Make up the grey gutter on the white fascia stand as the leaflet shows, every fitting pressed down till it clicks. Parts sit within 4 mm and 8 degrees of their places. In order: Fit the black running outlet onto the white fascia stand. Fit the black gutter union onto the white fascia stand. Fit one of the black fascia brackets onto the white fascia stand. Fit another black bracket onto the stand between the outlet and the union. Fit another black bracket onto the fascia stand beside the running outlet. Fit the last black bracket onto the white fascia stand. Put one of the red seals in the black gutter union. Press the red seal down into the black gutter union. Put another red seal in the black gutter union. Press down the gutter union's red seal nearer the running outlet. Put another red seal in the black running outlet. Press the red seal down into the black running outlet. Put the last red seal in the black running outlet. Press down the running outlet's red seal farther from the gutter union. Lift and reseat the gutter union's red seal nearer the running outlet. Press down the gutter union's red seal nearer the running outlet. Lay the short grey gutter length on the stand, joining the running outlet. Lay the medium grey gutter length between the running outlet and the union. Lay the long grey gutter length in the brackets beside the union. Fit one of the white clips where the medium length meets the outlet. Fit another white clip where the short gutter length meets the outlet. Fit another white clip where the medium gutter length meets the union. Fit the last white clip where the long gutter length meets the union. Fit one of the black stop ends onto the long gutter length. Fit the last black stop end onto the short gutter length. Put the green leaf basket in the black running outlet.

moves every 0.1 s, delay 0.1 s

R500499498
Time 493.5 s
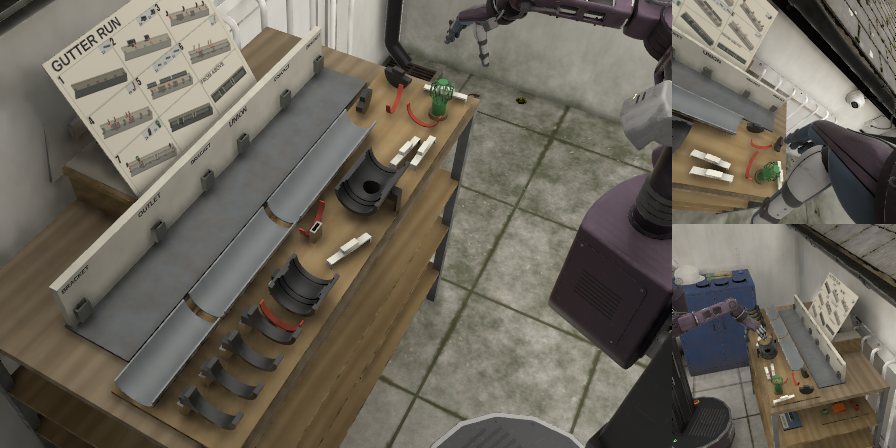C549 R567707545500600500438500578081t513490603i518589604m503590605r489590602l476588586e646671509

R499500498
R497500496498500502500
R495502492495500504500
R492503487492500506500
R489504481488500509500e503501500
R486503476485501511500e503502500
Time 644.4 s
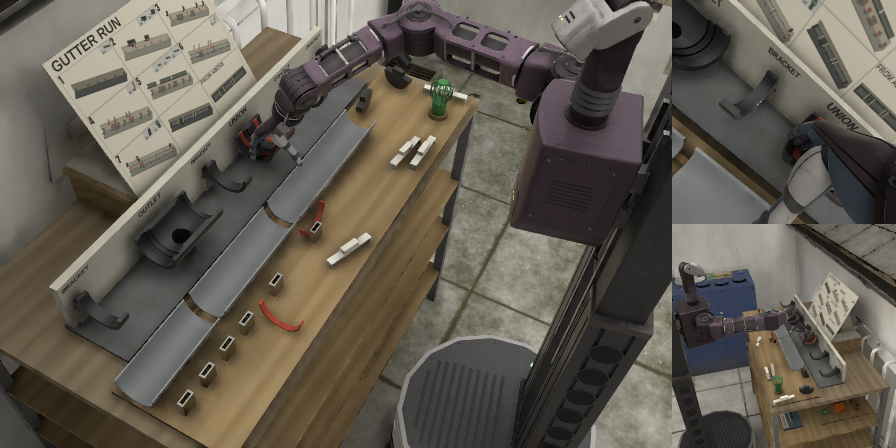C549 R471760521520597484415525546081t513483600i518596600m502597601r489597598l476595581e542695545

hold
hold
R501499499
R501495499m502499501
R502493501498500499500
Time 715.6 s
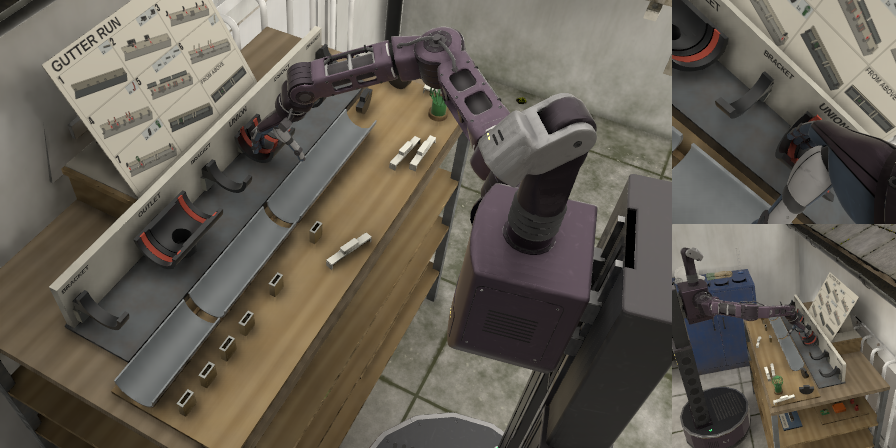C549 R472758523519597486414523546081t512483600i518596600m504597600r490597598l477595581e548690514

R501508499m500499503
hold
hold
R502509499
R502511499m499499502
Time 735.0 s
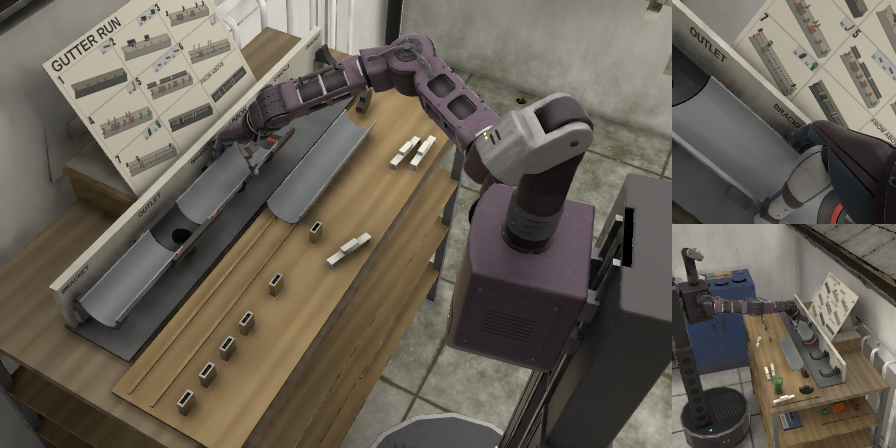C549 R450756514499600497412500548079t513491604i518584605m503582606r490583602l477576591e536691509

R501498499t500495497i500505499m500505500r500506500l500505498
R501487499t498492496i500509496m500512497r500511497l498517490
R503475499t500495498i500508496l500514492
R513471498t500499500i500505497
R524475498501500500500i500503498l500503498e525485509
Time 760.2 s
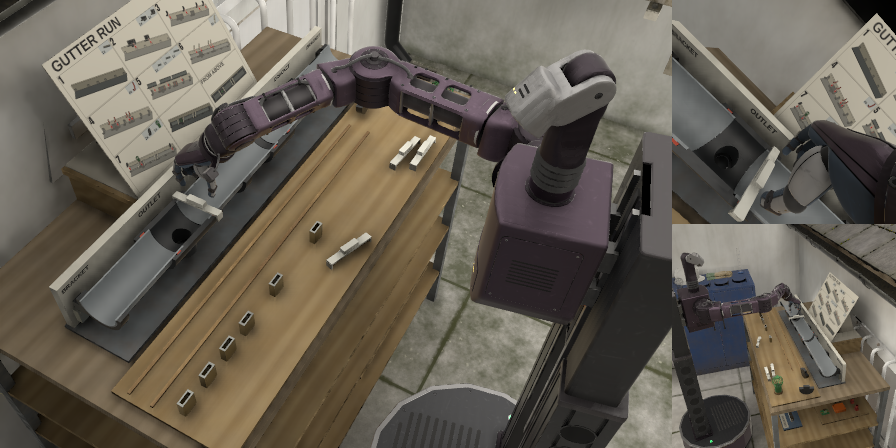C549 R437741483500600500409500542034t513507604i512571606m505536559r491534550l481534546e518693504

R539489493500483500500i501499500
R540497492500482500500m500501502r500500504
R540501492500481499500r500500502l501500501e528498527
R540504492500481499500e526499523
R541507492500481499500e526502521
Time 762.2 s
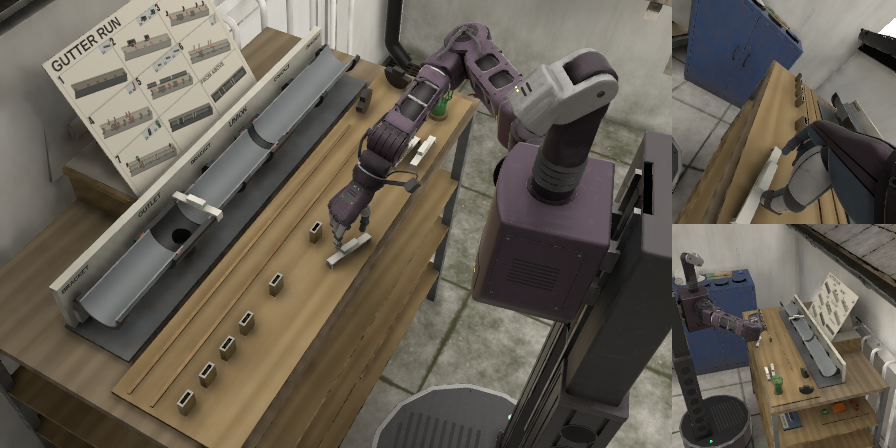C549 R509763471500600500425500433033t513508604i513570606m505537562r492534556l482533550e567702537

hold
hold
hold
R499500499
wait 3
R499507500501501501500
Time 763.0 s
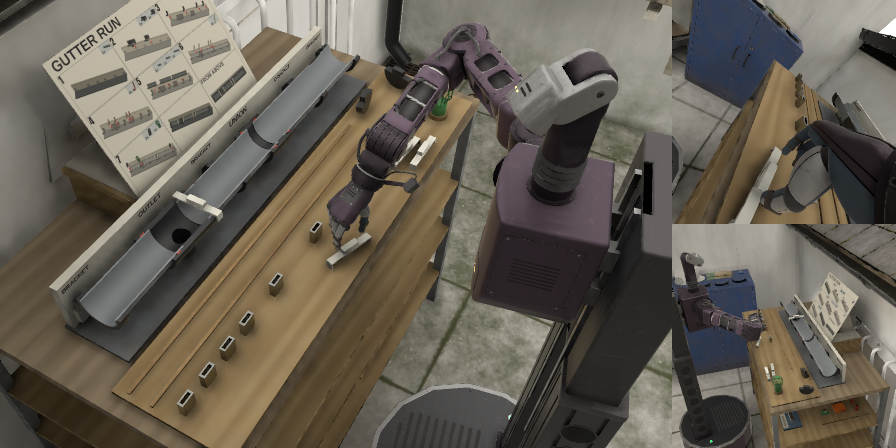C549 R509763471500600500425500433033t513508604i513570606m505537562r492534556l482533550e566702537

R499513500
R500514499
R500512499
R500508499
hold
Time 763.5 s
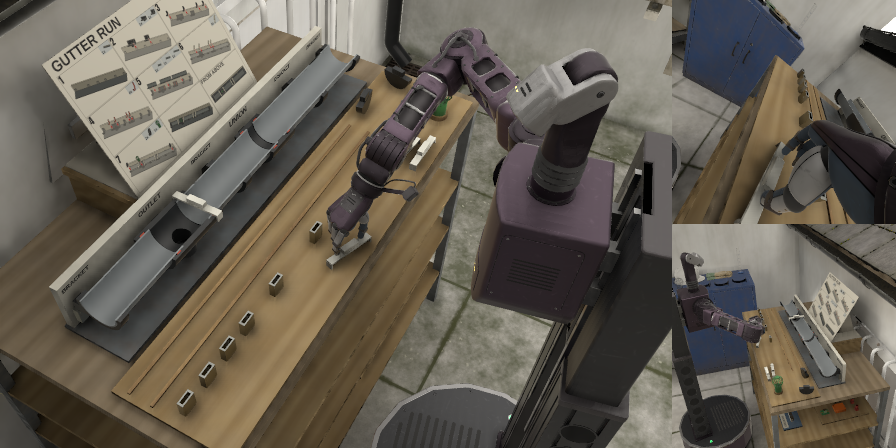C549 R509769471500600501425500434033t513508604i513570606m505537562r492534556l482533550e565706536

hold
hold
Rt500506501i500490500
R500500499
R500501499t500505500i500495499
Rt500500499i500498500
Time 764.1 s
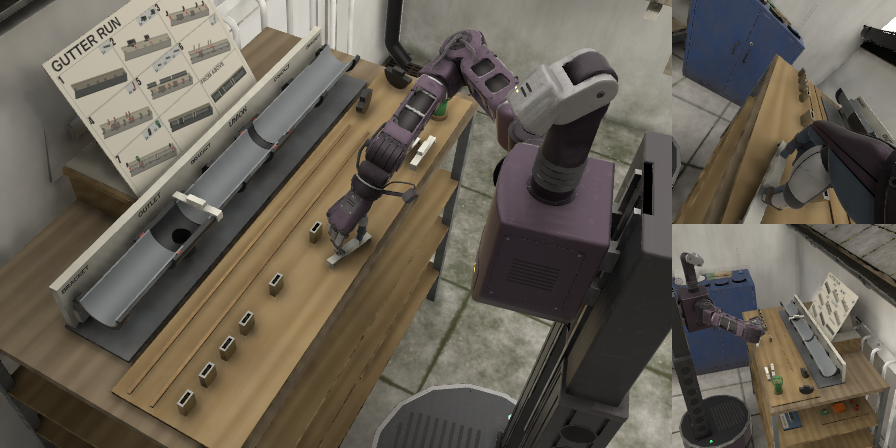C549 R509770471500600501425500434026t513511605i513563606m505537562r492534556l482533550e565706536

Rt500507499i500492499m500500499r500500499l500500499
Rt501513498i501485497m500500497r500500497l501500498
Rt501518497i502482495
R500498499i502484496m500500497l501500498
R498487499501501500500t501520496i502482495m500500497r500500498l501500498
R492475499501504500500r500500498
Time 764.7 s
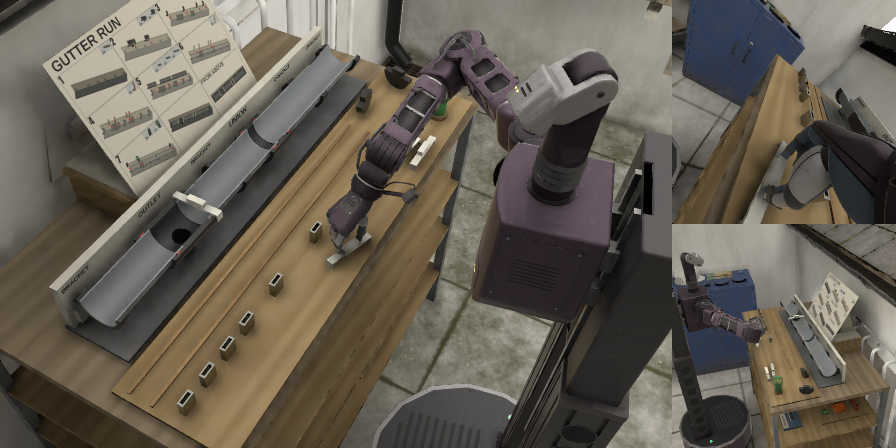C549 R509769471500600501425500434023t513513604i513560605m505537559r492534553l483533547e565705537

R477468499500512500500m500500497r500500498l500500498
R461466498500521500500r500500498l500500498e473487493
R447469498500527500500e461486488
R441473498500530500500m500500498r500500498l500501498
R439475498500533500500
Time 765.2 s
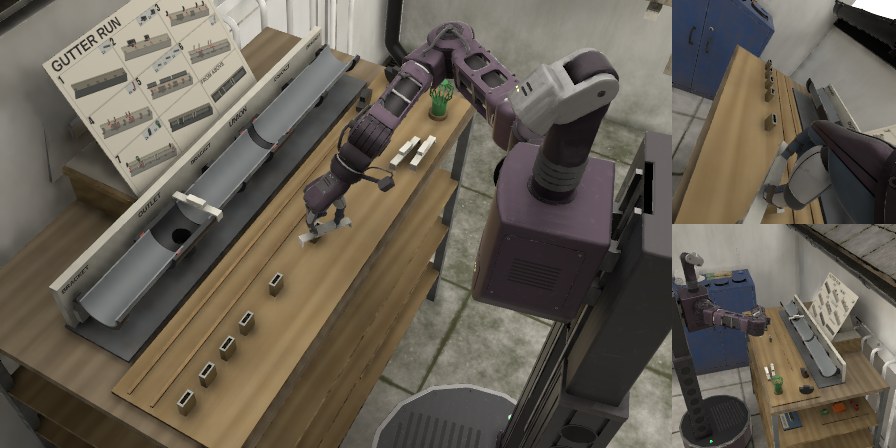C549 R493754471500600501410501457023t513513604i512560605m505537556r492534550l483533545e555699534

R438478498500534501500
R437481498500534501500m500501498r500501499l500501499
R438483498500533501500e454481460
R442485498500531501500e458468455
R448487498501528501500e464470453
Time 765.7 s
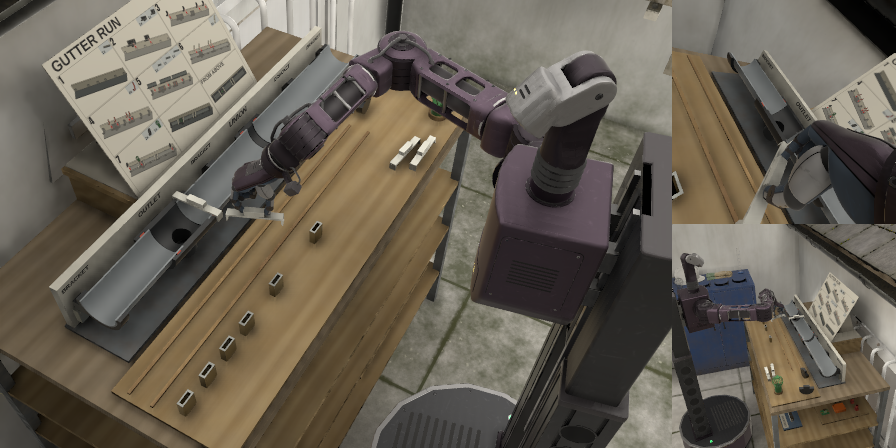C549 R460743471501600500401501517023t513513604i512560605m506538553r492534548l482534543e529694517

R460490499501522501500r499501499l500501500e474479459
R472492500501515501500e482485468
R486497500501508501500e492493483
hold
hold
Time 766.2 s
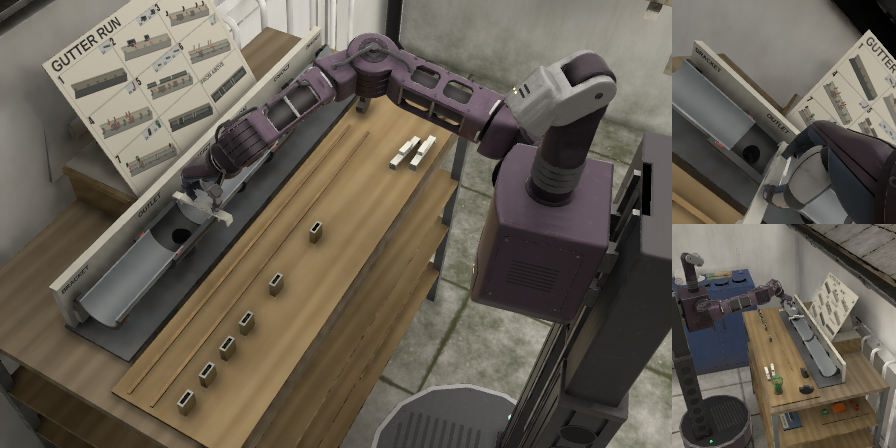C549 R441738470500600500414500550023t513513604i512560605m506538552r491535547l482535543e516683498

hold
hold
hold
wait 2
Rt500519496r500501499 B501505500
B504517500
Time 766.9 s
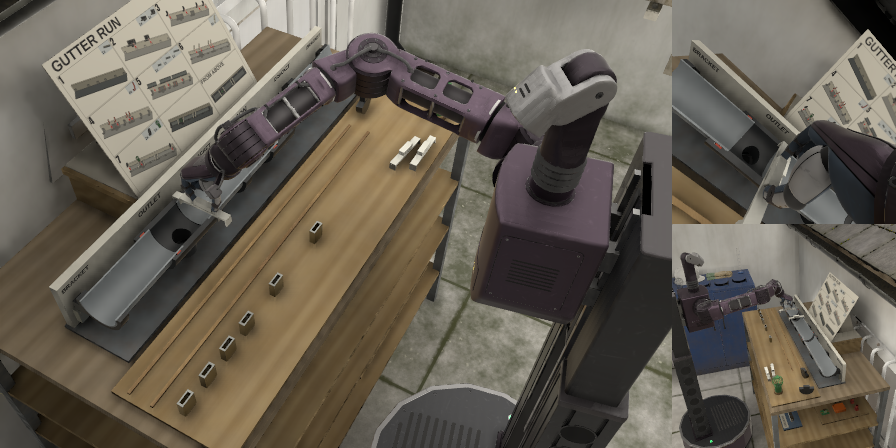C549 R441738470500600500413500550023t512513604i512560605m506538552r491535547l482535543e516683498

B507532500
B509540500
R499500495 B508540500
B506529499
B503513499
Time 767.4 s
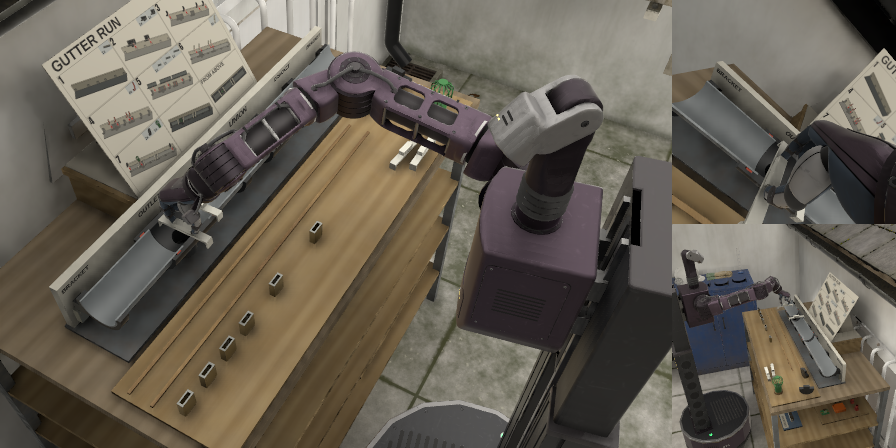C549 R431739453501600501413500550023t511513604i512560605m506538552r491536547l482536543e507683481

hold
hold
hold
hold
hold
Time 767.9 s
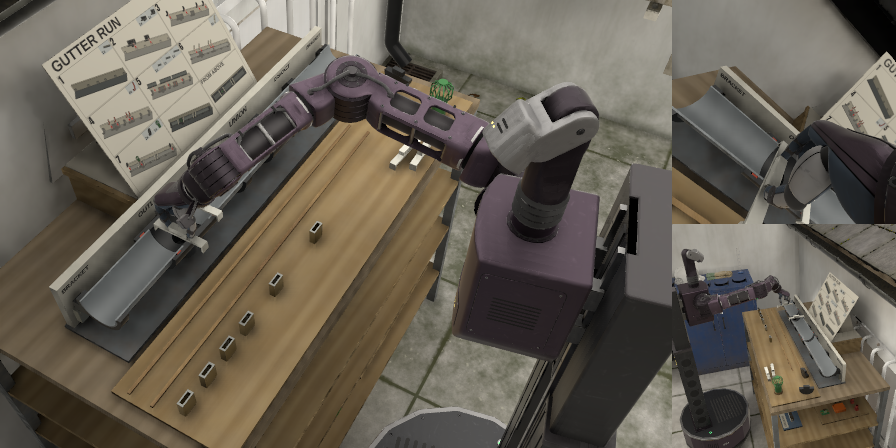C549 R432738454500600500414500550023t511513604i512560605m506538552r491536547l482536543e507683481

hold
hold
R493502504
R484505507
R478509510
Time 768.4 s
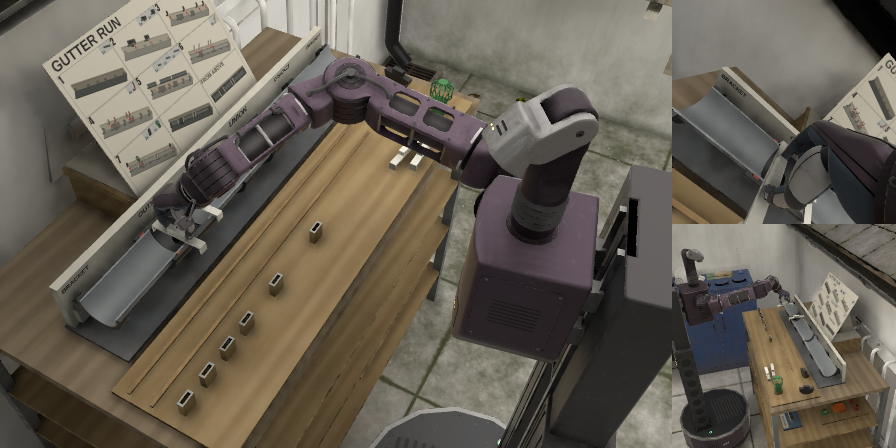C549 R429739455500600500414500550023t511513604i512560605m506538552r491536547l482536543e506685480

R477512511
R484513508
R491512504
R497507502
hold
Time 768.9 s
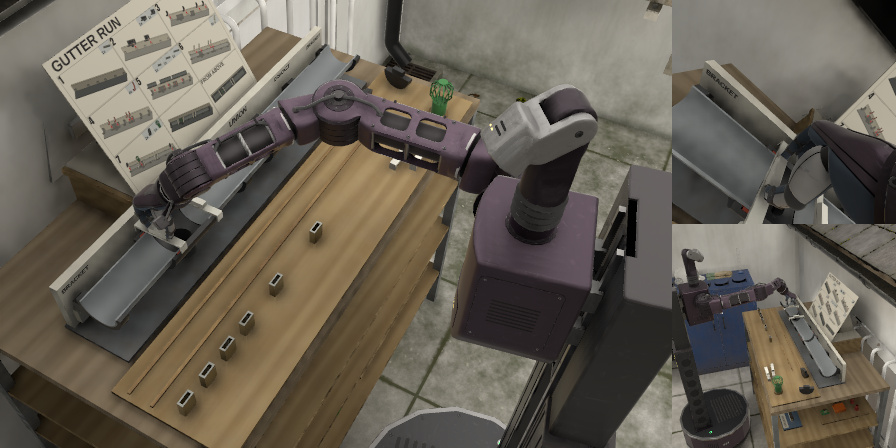C549 R421745459501600500414501550023t511513604i512560605m506538552r491536547l482536543e503691475

hold
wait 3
R500498499
hold
hold
hold
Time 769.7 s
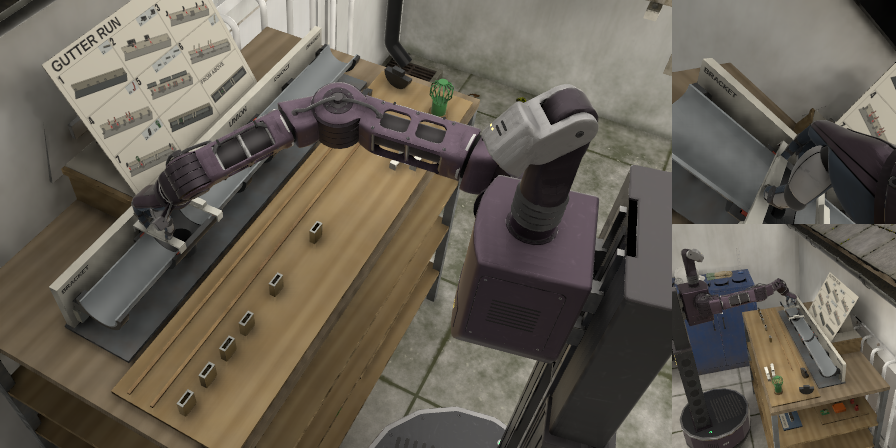C549 R420746460500600500414500550023t511513604i512560605m506538552r491536547l482536543e503691475

R501502500499501501500
R500505501497501502500
R500507501
R501507500
R501508499
R501509499
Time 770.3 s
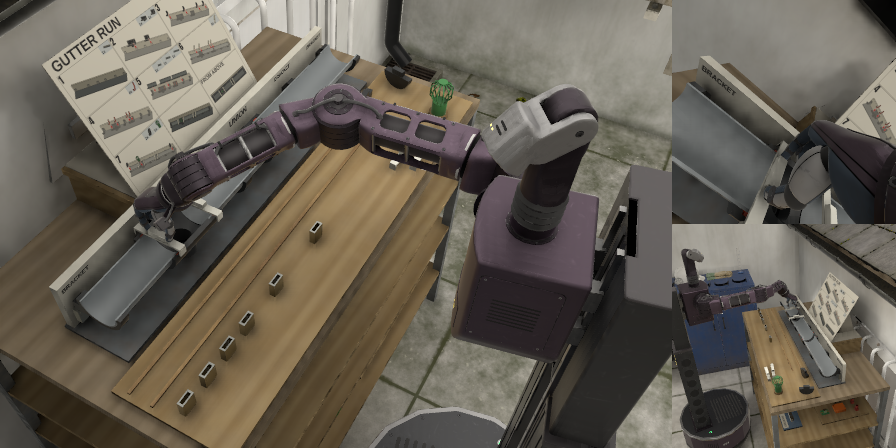C549 R420748460498600497414500551023t511513604i512560605m506538552r491536547l482536543e503693476

R500509499502501499500
R500509499503501498500
R501511499502500498500
R501515500
R500516500500500498500t503519497
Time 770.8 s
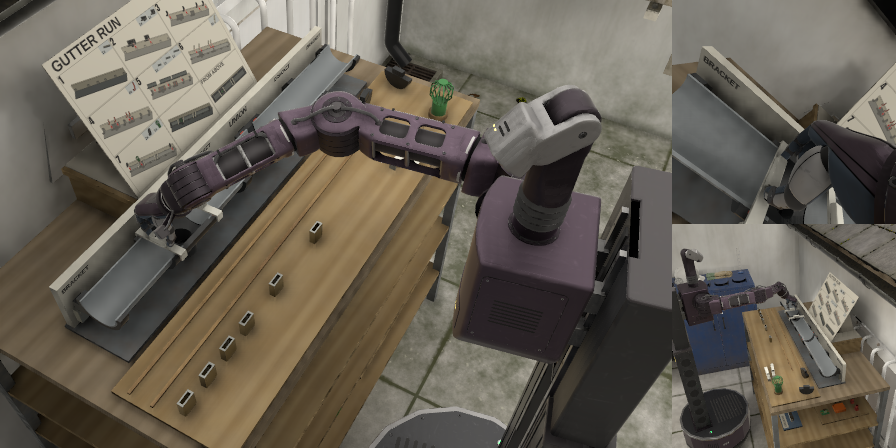C549 R420751460499600500414500551023t511513604i512560605m506538552r491536547l482536543e502695474

hold
R500516500499500497500
hold
hold
R501515500500500498500
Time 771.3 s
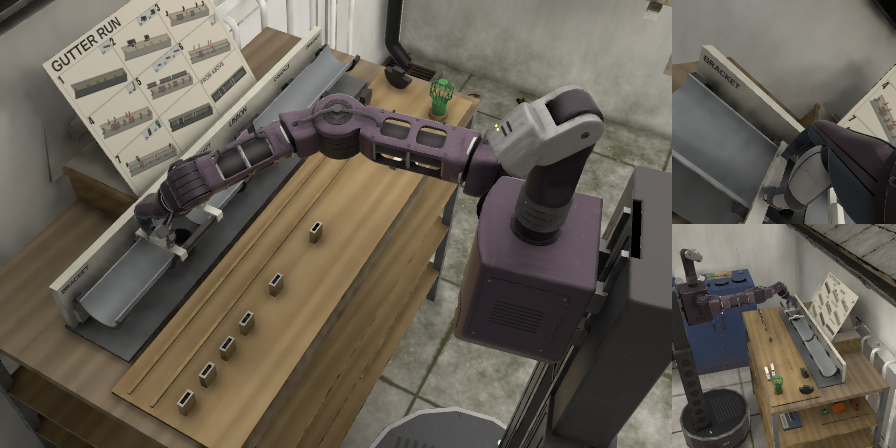C549 R420751460500600499414500552024t512512604i512559604m506538552r491536547l482536543e502696473

R501509500501500499500
R501504500
R501499500
R501496500500500500500e499493500
hold
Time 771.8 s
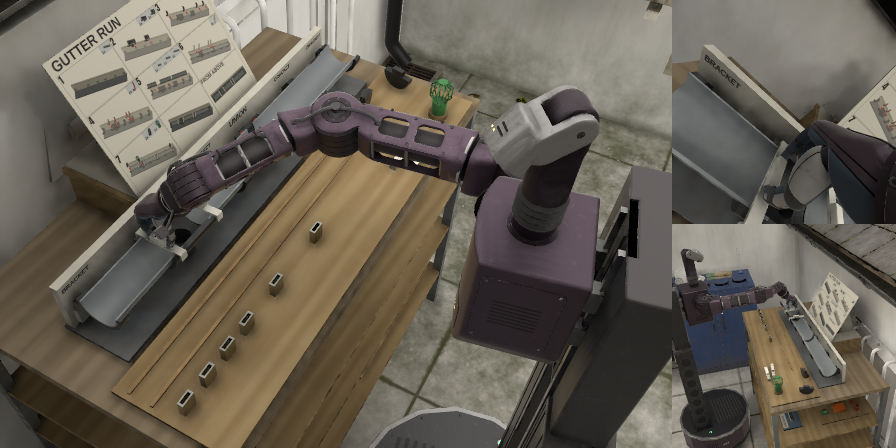C549 R420751460501600500414501551024t512512604i512560605m506538552r491536547l482536543e502695474

R501496499
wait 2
R501497499t501515498i502487497
R501498499t500505499i501496499
Rt500499500i500501500
R501496500t500497500i500503500
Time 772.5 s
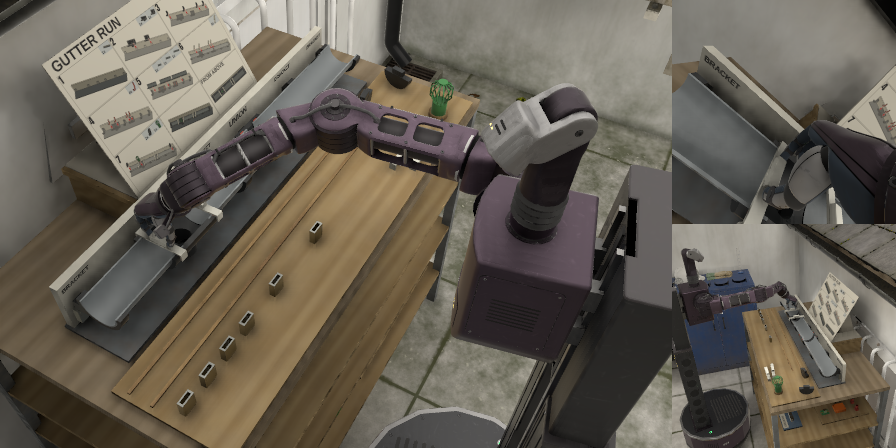C549 R420751460500600500414500551025t512511604i512560605m506538552r491536547l482536543e502693474

R501484499t500495500i499505500
R503472499500499500500t500494500i500510500m500499504r500499504l500498502
R511464499500493500500t500498500i500508500m500498506r500499503l500499502
R522463501500486500500t501501500i501505500m500499507r500498506l500499504
R536474503500476500500m500500505r500500503l500499502e529480544
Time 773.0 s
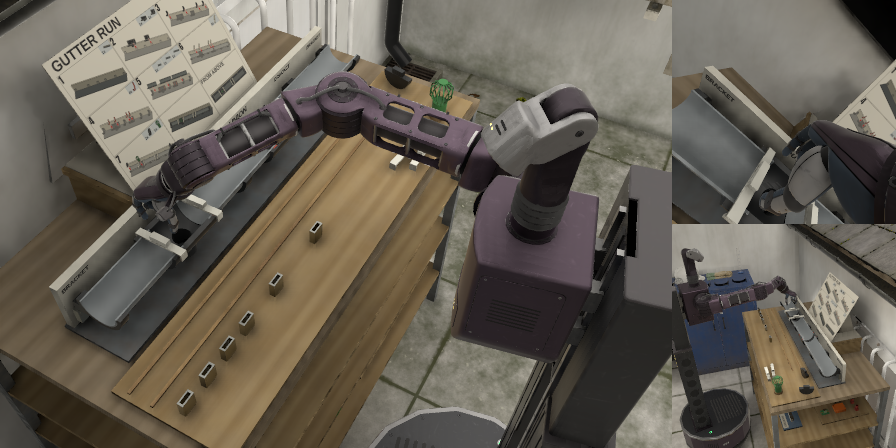C549 R424737461500600500409500542034t512506605i512570605m506536558r491535550l481534545e507685482

R549489504500468499500m500500504r500500503l501498503e539488552
R556504505500464499500t500501500r500500502l501499503e544499552
R558513504500462499500l501500503
R558521503500461499500r500500502
R558525503499461499500r500500501l500500501
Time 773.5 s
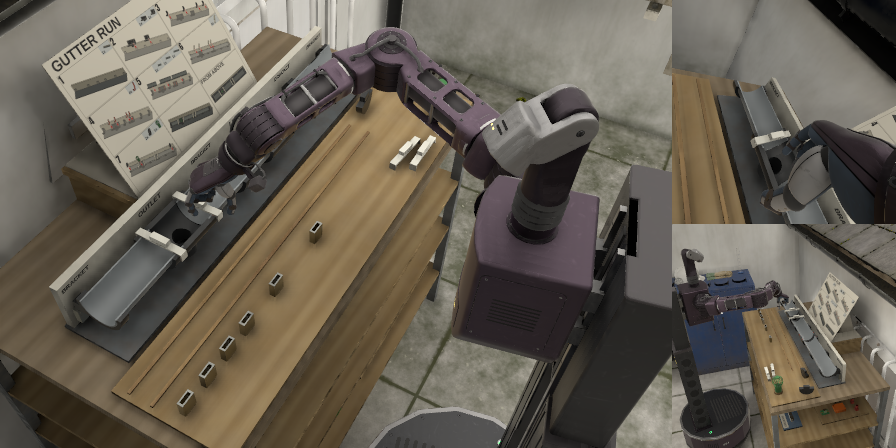C549 R449737463500600501401500486033t513508604i513571605m506536562r491534554l482533549e524683503

R558528504499461499500
R558530504499461499500r500499501
R554530504500463499500
R549528503500467499500
R537523502499475499500
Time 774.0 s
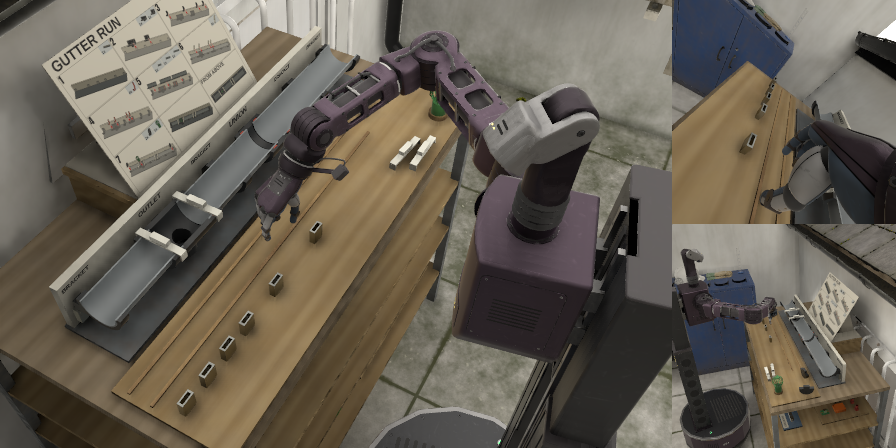C549 R478752466499600501432500426033t513508604i513571605m505536562r491534556l482533550e547694517

R526517501499482499500e513508504
R513509500500491499500e506501502
R505504499
hold
R500500499500500500500
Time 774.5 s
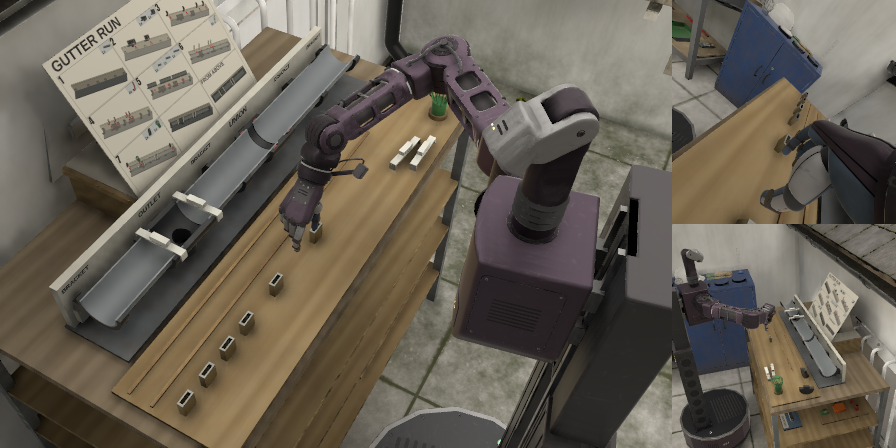C549 R488758467500600500450500413033t513508604i513571605m505536562r491533556l482533550e553697519

hold
B500499500
B499495500
B497488500
B495478500
B494469500
B492461500
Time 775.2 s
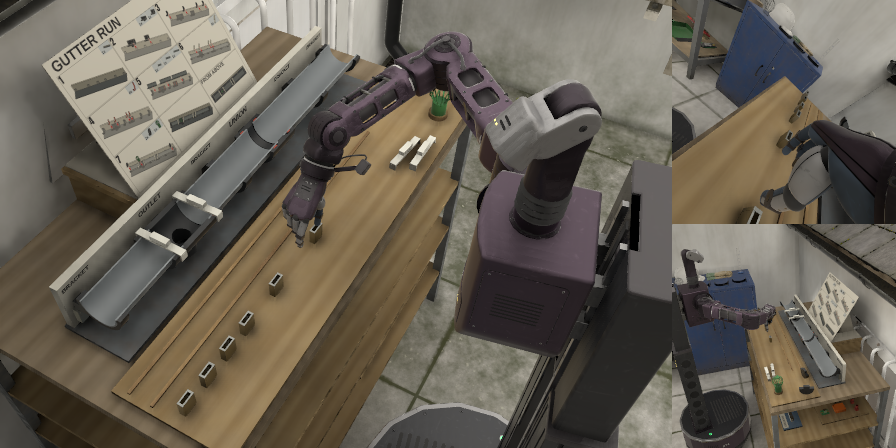C549 R490758470500600500450500413033t513508604i513571605m505536562r491533556l482533550e556698524

B491455500
B489449500
R501499499 B488445500
B488443500
B488442500
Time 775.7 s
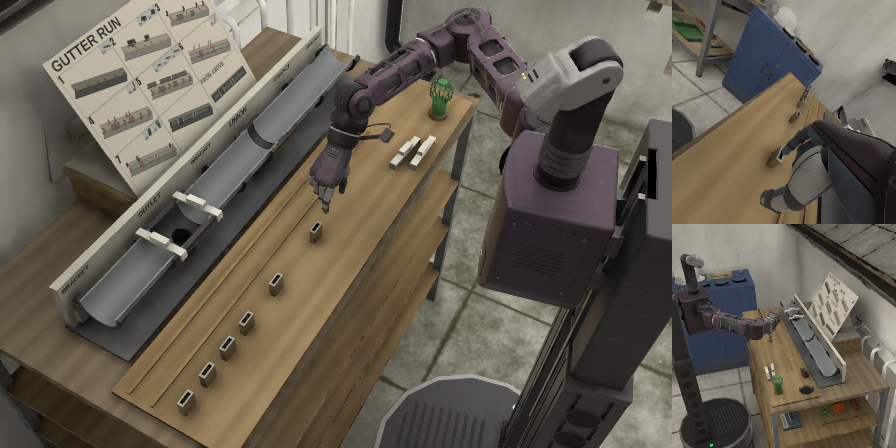C549 R503758494500600500450500413033t513508604i513571605m505536562r491533556l482533550e568698546

B488441500
B488442501
B488445500
B489450500
B490454500
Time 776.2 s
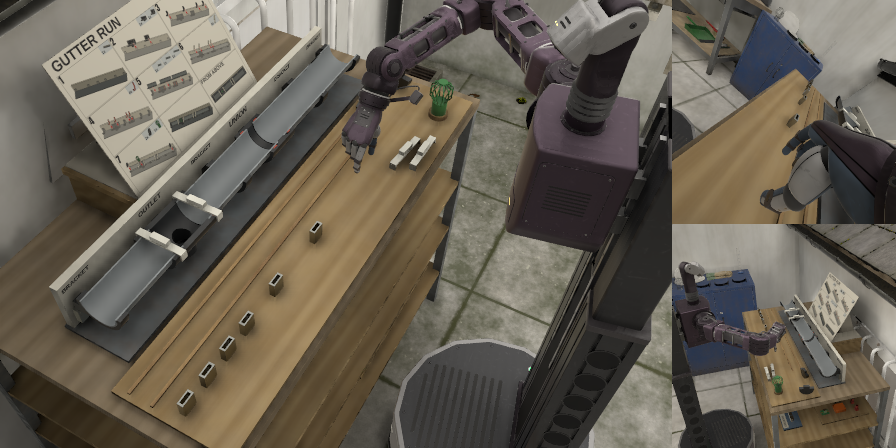C549 R520758525500600500450500413033t513508604i513571605m505536562r491533556l482533550e586697579

B492462500
B494469500
B495477500
B497486500
hold
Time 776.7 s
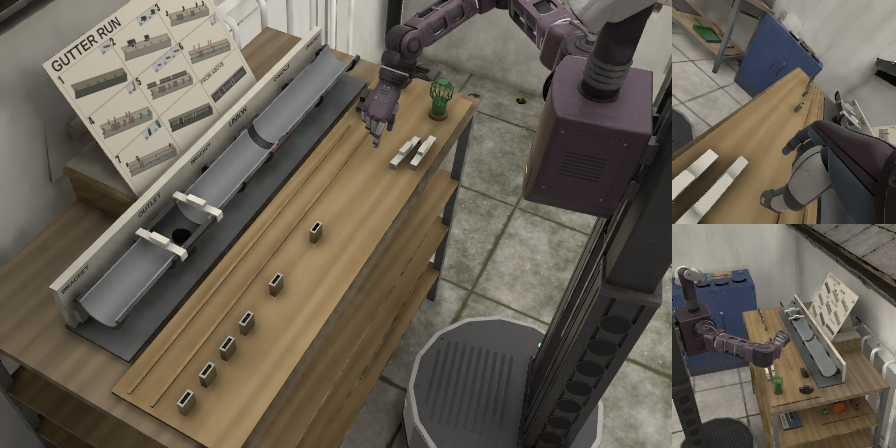C549 R529758540500600500450500413033t513508604i513571605m505536562r491533556l482533550e594697593

hold
R501500498 B500500500
R510498500
R522497503
R532497502
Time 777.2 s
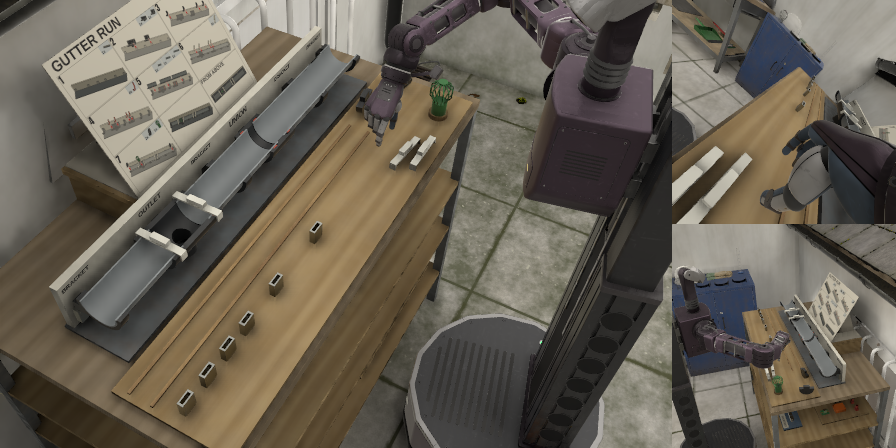C549 R531758540500600500450500413033t513508604i513571605m505536562r491533556l482533550e596697594

R538499501
R538504501
R534510501
R522514500
R511514499
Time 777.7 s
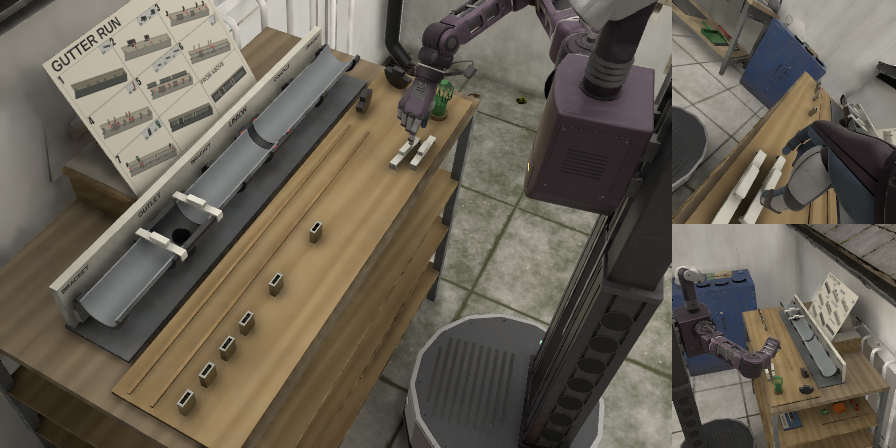C549 R549759542500600500450500413033t513508604i513571605m505536562r491533556l482533550e613698596

R503509499
hold
R500500499
hold
R500501499
R500506499
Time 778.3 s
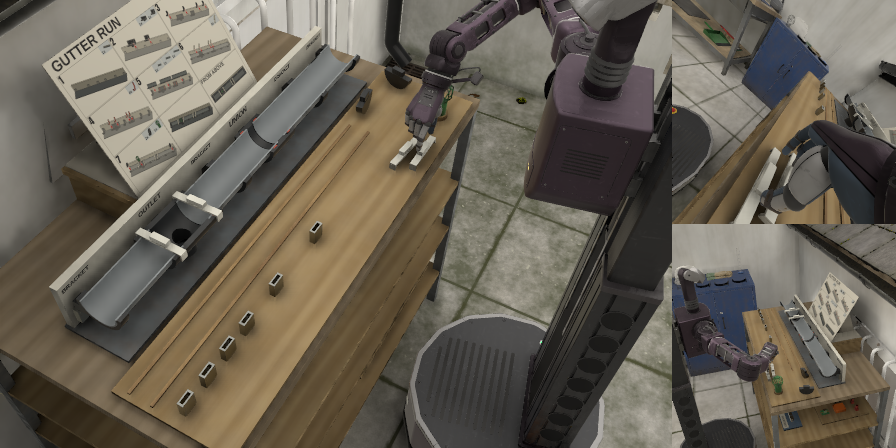C549 R552763542500600500450500413033t513508604i513571605m505536562r491533556l482533550e615700596

R500512500
R500514500
R500512499501500500500
R500506499
R500502499
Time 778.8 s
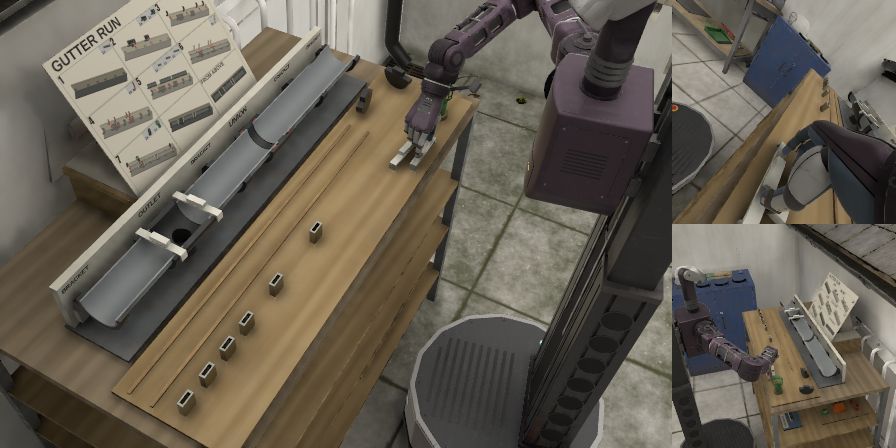C549 R552769542500600501450501413033t513508604i513571605m505536562r491533556l482533550e614701596

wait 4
R499500499
hold
R499500499
hold
hold
Rt500506500i500494500
R500501499t500511500
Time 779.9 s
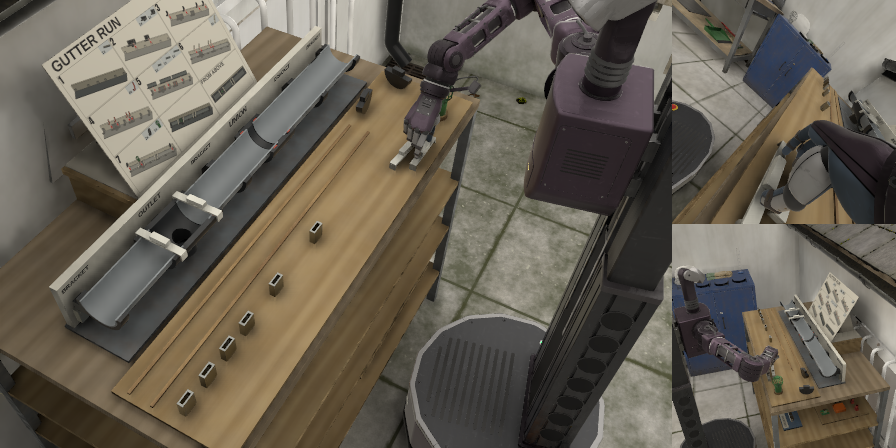C549 R552769542500600501450501413033t513508604i513571605m505536562r491533556l482533550e613701596

Rt500506500
Rt500504500i500495500
Ri500497500
Rt501509499i501490499m500500499r500500498l500500499
Rt501516496i502485497m500500497l501500498
R500498499t501518496i502483496r500500497
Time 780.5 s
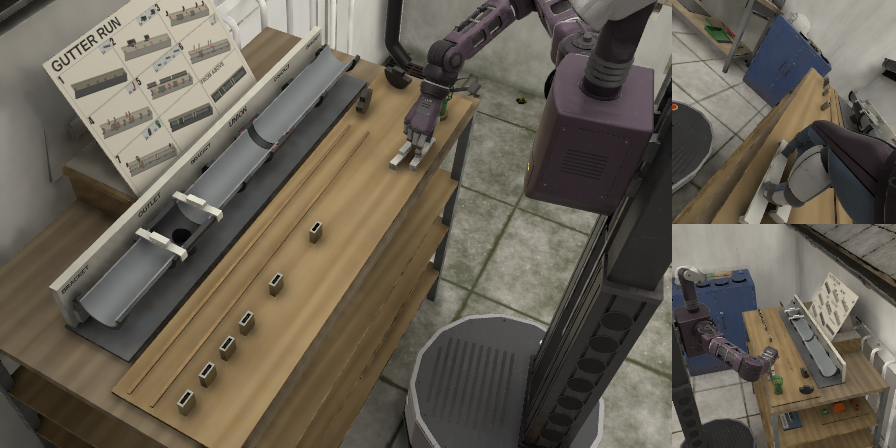C549 R552770542500600501450501413023t513515605i513564605m505536562r491533555l482533550e613701596

R499487499t501519496i502481496m500500497l501501498
R498473498500501500500m500500497r500500498l501500498
R492459497500504500500r500500498l500500498
R484450497500508500500m500500497r500500498l500500498e496484501
R471450495500514499500e485482500
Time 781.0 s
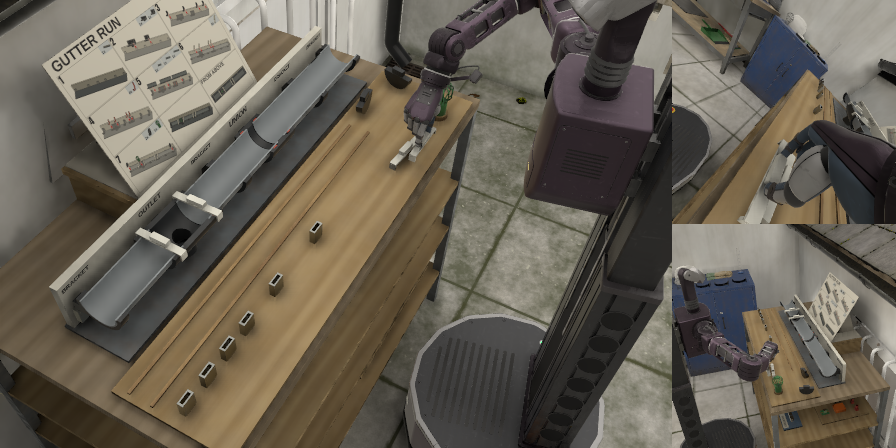C549 R550759542500600501448501415021t513516605i513563605m506536557r492533552l483533547e615699596

R460455494500519499500m500500497r500500498l500500498e472482498
R450463493500524500500e464483496
R444471492500527501500e456483491
R441479491500529501500m500501499r500501498l500501499e452484487
R439485491500530501500e451485483
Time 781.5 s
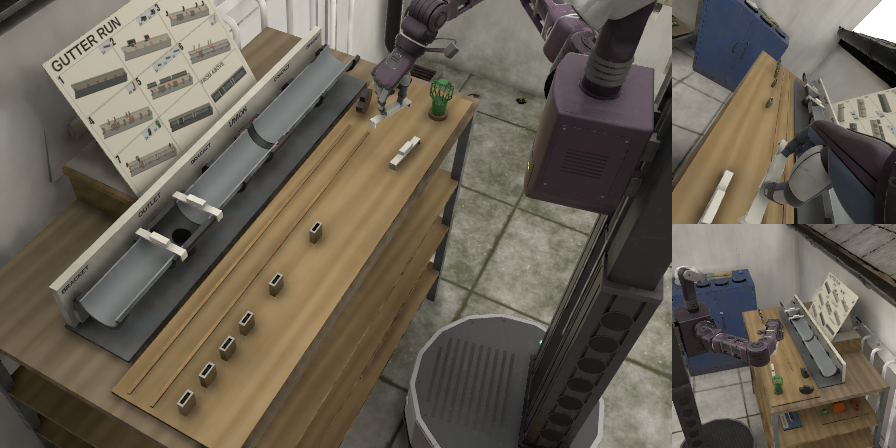C549 R525736539501600501418501443021t513516605i513563605m506536553r492533549l482533544e593687592

R437490491500531501500e448487477
R437495491500531501500e448491472
R437501491500532501500e447495466
R437505491501532501500e448498460
R438510491501531501500
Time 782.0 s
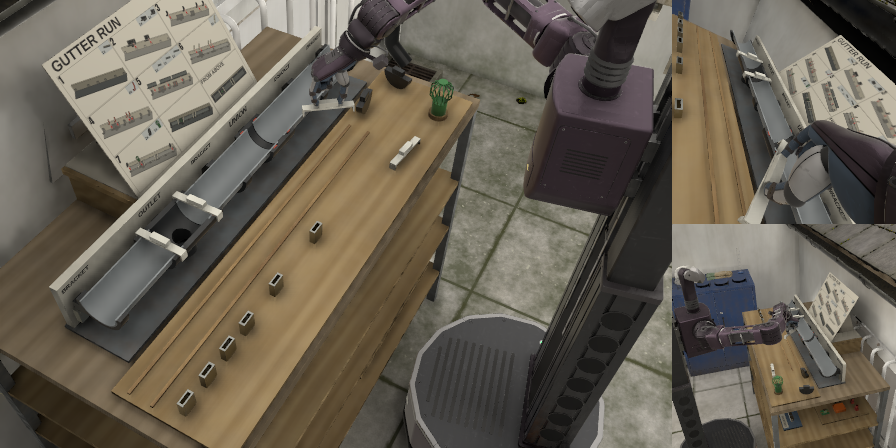C549 R491732535501600499400501497021t513516605i513563605m506537553r492534548l482534543e564682576

R440515492501530501500
R445520493501527501500
R454524493501523501500
R471524495501515501500
R485521498501508501500
